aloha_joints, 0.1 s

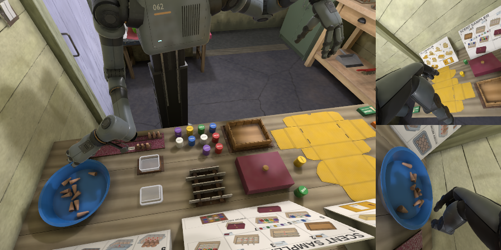R joints -17 13 -2 105 -49 -89 48, 337 -493 927, -42 -49 -76, 55 -80 22, 9, tips 17 28 123, 25 65 125, 6 44 75, -13 40 66. L joints -25 60 57 126 -106 92 -167, 371 421 1226, 1 0 -100, -98 -17 -1, 96, tips 17 13 122, 29 -106 123, 6 -107 125, -18 -107 121. Torso joints 786. Base. Camera 795 -207 1551, -59 21 -78, 35 94 -1
[-0.440, 1.047, 0.993, 2.203, -1.855, 1.605, -2.912, 1.00, 0.017, 0.013, 0.122, 0.029, -0.106, 0.123, 0.006, -0.107, 0.125, -0.018, -0.107, 0.121, -0.304, 0.224, -0.037, 1.836, -0.854, -1.555, 0.842, 0.10, 0.017, 0.028, 0.123, 0.025, 0.065, 0.125, 0.006, 0.044, 0.075, -0.013, 0.040, 0.066, 0.786, 0.000, 0.000, 0.000]

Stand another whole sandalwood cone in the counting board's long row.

[-0.441, 1.045, 0.992, 2.204, -1.856, 1.604, -2.914, 1.00, 0.017, 0.013, 0.122, 0.029, -0.106, 0.123, 0.006, -0.107, 0.125, -0.018, -0.107, 0.121, -0.097, 0.217, 0.091, 1.723, -0.677, -1.661, 0.973, 0.09, 0.016, 0.028, 0.123, 0.025, 0.064, 0.125, 0.006, 0.044, 0.075, -0.013, 0.040, 0.066, 0.787, 0.000, 0.000, 0.000]
